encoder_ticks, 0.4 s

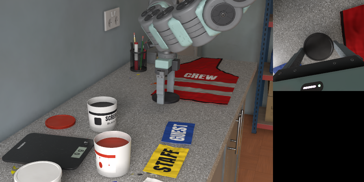R joints 74 4 -29 24 -58 -35 -80, 385 -347 52, 1 -1 -100, 0 -100 1, 100. Torso joints 521. Base. Camera -15 883 539, 36 -87 -34, -92 -38 0
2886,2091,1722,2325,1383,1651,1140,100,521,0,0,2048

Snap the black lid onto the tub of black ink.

2686,2102,1687,2368,1246,1619,1163,90,520,0,0,2048
